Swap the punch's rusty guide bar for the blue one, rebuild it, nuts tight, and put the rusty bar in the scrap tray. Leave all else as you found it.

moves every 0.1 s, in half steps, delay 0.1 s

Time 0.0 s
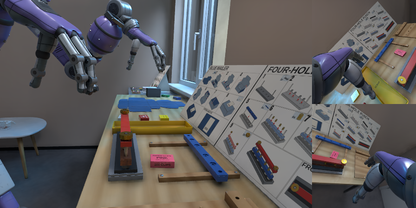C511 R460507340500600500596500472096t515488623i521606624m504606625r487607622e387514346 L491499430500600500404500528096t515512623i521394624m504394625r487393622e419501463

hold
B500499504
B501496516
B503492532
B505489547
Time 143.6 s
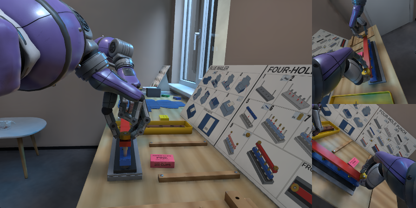C511 R485534356500600501598499522019t513530624i523563625m505566625r490543556e456501276 L477534412501600500457500590018t518470624i525434626m506439624r490457556e414486484

Rt500499500i500501500m500501500 Lt499501500i499498500m500498500
Rt500499500i500502500m500502500 Lt498501500i499498500m501497500
Rt501498500i500503500m500502500 Lt499502500i499498500m501496500
Rt501491500i500508500m500508500r500499503 Lt498507500i500494500m501491501r500501503
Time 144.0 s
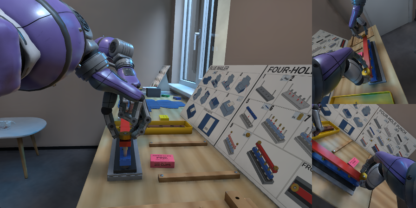C511 R485534356500600501598499521023t513528624i523565625m505568625r490543556e456501276 L477534412501600500458500591023t518472624i524432626m506436624r490457556e414486484

Rt502490500i500510500m500508500r500498506 Lt498511500i500493500m500488501r500501505
Rt501493500i500507500m501505500r500497507 Lt498508500i500495500m500491501r500501505
Ri500503501m501500501r500499506 Lt499503500m500496500r500501506
Rt501499501r500500504 Lr500501505
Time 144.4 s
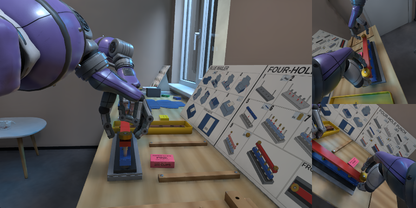C511 R485534356500600501598499521041t514519624i523574625m506575625r490540562e456501276 L477534412501600500458500591042t516482624i524425626m506425626r490459561e414486484

Rm500499500 Lm500501500r500501504
R501500497
R504500495498502501500r500500501 L498500496
R504500495498490501500 L497500495500486500500
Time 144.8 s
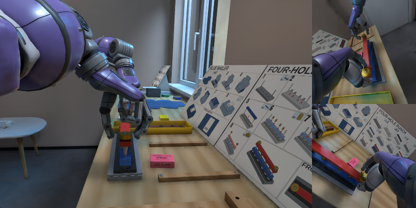C511 R485534356500600501598500521041t515518625i523575626m506574625r490541565e456501275 L477534412500600500458500591041t516481624i524425626m506425625r490460566e414486484

R504500498500456500500 L498500496500454500500
R501500497500426500500 L500500500500426500500
R499500498500412500500 L499498498500414500500
R500500500502412499500 L499498498500412500500
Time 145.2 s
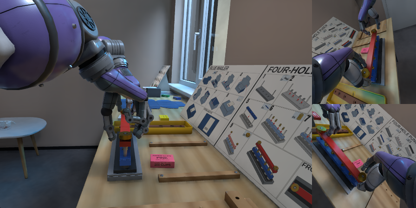C511 R485534355500600500584500555041t515518625i523575626m506574625r490540566e452498269 L476534411500600501428500569041t516481624i524425626m506425625r490460566e412486486

R500500500503412501500 L502500499499412498500
R502498499503412501500 L502500499499412498500e541512476
R502498499502410499500 L502500499500410500500
R501498502502422499500 L500500500500424500500
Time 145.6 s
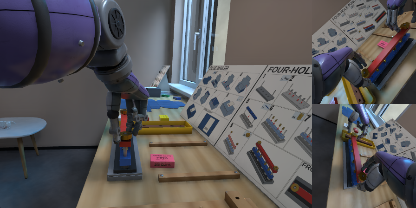C511 R485534355500600500526500597041t515518625i523575626m506574625r490540566e449495265 L476534411500600500400500503041t516481624i524425626m506425625r490460566e420488481

R501500502503458501500 L500500500500458500500
hold
hold
hold
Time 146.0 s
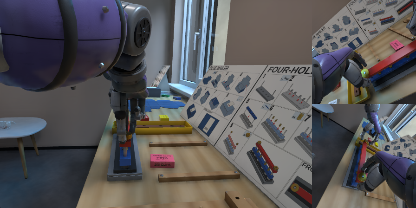C511 R485533355500600501507499600041t515518625i523575626m506574625r490540566e451496267 L476533411501600500401501485041t516481624i524425626m506426625r490460566e424490478

R499500498
Rt500504500i500496500m500498500 Lt499497500i500504500m500503500
R499500498t500509500i500491500m500492500 L498500501t499491500i500509500m500509500
Rt500513500i500487500m500488501 Lt500488500i500513500m500512500
Rt500512500i500491500m500488500 Lt500488500i500509500m500512500
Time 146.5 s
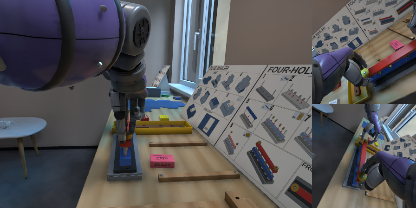C511 R485533355500600501508499600030t515524625i523568626m506569625r490540566e450496267 L476534411500600500401500485030t515476625i524431626m506431626r490460566e424490478

Rt500505500i500498500m500495500 Lt500496500i500507500m500506500
Rt501506498i500494498m500497498 L500500500t501494498i499505498m500503498
Rt502519493i499488496m500492495r500500497 Lt502480493i498511496m499509495r500500498
Rt503529488i498483494m499486493 Lt503469487i497515493m499514492r500500497
R500500500497502499500t504532486i497482493m499485493r500500497 L500500500500502500500t504468487i497517494m499515493
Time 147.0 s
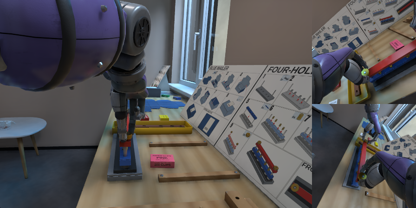C511 R485534355500600501508499600020t515529625i524564626m506564625r490540565e450496267 L476534411500600500401500485020t515471624i524436626m506436625r490460565e424490478

R500498500500514500500t504532486i496481493m499485493r500500497e497490495 L500498500500514500500t505468486i497517493m499515493r500500497
R500498500500526500500m500485493 L500498500500526500500r500500497
R500498500500534500500t505532485i497481493r500500497 L500498500499534498500i498518493
R500498500500536500500r500501497 L500498500499536498500t503469486i498519493r500500497e472484520
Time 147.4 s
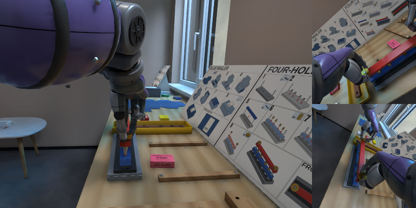C511 R485534355499600500517500598018t513531624i523564626m505563625r490541561e450495266 L476534411500600500400500495018t516470624i523436625m505438625r490460561e422489480

R502498499500536500500 L502498499500536500500
R502498499500534500500t510531487i497483494r500501497 L502498499500534500500t499472489i498518494m501512495r500499497
R502498499499534498500 L502498499500534500500t497477491i498515495m501509496
R502498499499536498500t514531487i496485494r500501498 L501498497500534500500t496474489i498517494m501510495
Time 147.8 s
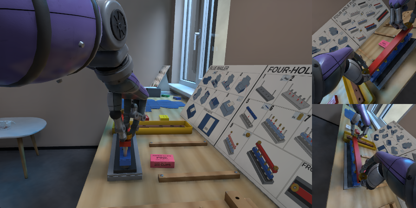C511 R485534355499600501544500590017t508531623i525561625m507564625r490542557e448494264 L476534412500600500403500523017t520469624i524436625m505439624r490459558e415487484

R504498498500536500500t515530488i496486495 L500498496500536500500t495471488i497518494m500511495r500499499
R504498498500534500500t517528489i496487495m499485494r500501499 L500498496499534498500t493469486i497519493m501511494
R503498496500528500500i497487495 L500498496499528498500r500499499
R503498496500518500500t518527489m499486494 L497498495500518500500t490470486m501510495r500499499
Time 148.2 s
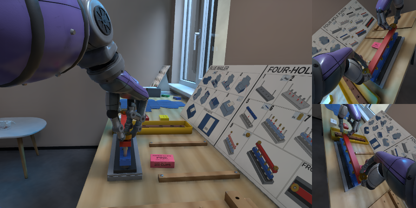C511 R485534355500600501562500578017t507531623i525561625m507564625r490543556e448495264 L477534412501600500410501543015t523469624i525436625m505441624r490458556e413486485

R503498496500514500500t518527490i497488495m498486494 L497498495498514501500t488470487
R499500498500496500500t519527490 L501500497500496500500
Lt486470487m501509496
Rt509526490
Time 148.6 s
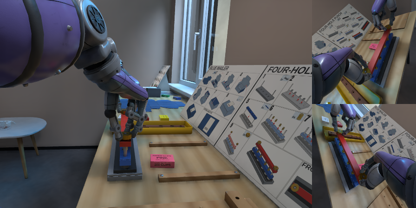C511 R485534356500600502566499575017t519531624i524561625m506565625r490543555e448496264 L477534412501600500412501547015t524469624i525436625m505441624r490457555e412486486

Rt504524490 Lt485470486
hold
Rt503529487i497484494m500483492 Lt484471487i497517494m501508496
R503500496500508500500t503531486m500482492 Lt484472487m501507496
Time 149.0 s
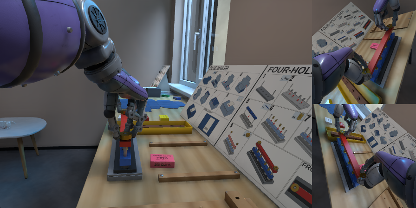C511 R485534355500600501566499575016t521532624i524561625m506564625r490543555e448496264 L477534412501600500411501547015t523469624i525436625m505441624r490457555e412486486

R503500496500520500500t502531486 Lt485473488i497516494
R501500497498530501500i496484494 Lt486473488
R503500496498536501500
R503500496498538501500t504530487i496486495 Lt487472487
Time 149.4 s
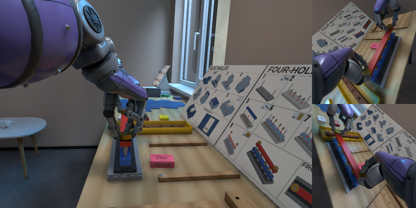C511 R484534356500600502574499567016t519531624i525561625m507565625r490543555e449496265 L477534412501600500411501546017t520470624i525436625m505440624r490457555e412486486

R504500495498536501500
R504500495498538501500t507528488i497488495m498481491 Lt487470486i496518493m501508496
R503500494498538501500 Lt489469486m501509496
R505500493498530501500t507527489i498489496m498482492
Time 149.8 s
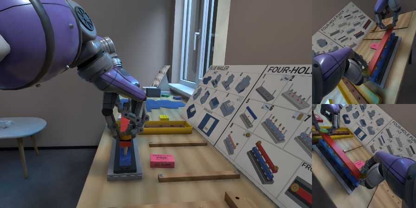C511 R484534356499600502589500546017t516531624i523560625m508566626r490543555e452499269 L477534412501600500411501546017t518470624i525436625m505440624r490457555e412486486

R503500489497518499500t499523490i498490496m498480491
Rt498525489i498490496m498479490 L496500497t514479492i496520494m499512494
Rt497525489 Lt513493499i496517495m499511495
Rt497524489 Lt512496500i497515495
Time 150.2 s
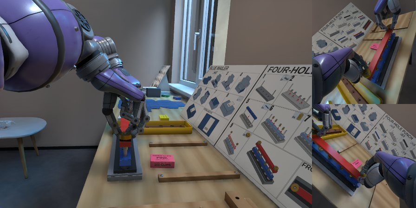C511 R484534357500600502594499534011t522535623i523557624m508566625r490543555e454500272 L478534411502600500412501547000t505447614i525440625m507442624r490457555e413486485

Lt510500502i497513496m499510496
R499500498500500500500 L499500498500500500500t510502503i498512496m499509497
Rt496524489i499491496
Lt510499502i497513496m499510496
